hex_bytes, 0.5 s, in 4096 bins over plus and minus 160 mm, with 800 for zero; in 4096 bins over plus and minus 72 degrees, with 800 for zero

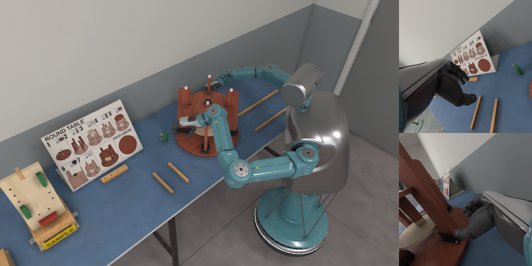R 75 1121 1458, -10 42 -90, -100 -6 8, 46, tips 15 16 124, 21 78 126, 4 76 125. L -65 972 994, -29 96 4, 95 29 -7, 40, tips 15 -19 124, 21 -74 126, 4 -74 125. Base. Camera 1216, 1 70 72, 100 -2 0

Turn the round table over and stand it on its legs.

81184890388B86E82DC1080C87E7EC7FF79B7F08007BD7F685C85896A9DC85AAF7954800800800800800800800800800800800800
